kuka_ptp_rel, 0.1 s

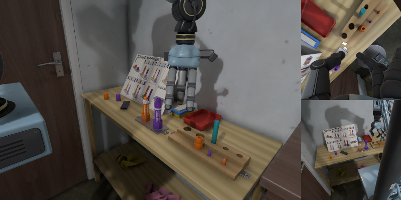R joints -19 25 -39 121 23 42 111, 585 -125 984, 1 0 -100, -82 -57 -1, 33, tips 0 -29 176, 30 124 157, 0 27 178, -30 124 157. Torso joints 497. Camera 134 -455 1179, 63 69 -36, 74 -67 1

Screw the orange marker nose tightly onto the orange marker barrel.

PTP_REL {A1 3.55, A2 0.07, A3 2.23, A4 -0.33, A5 -0.65, A6 -0.58, A7 -8.66}
GRIP(33.0)
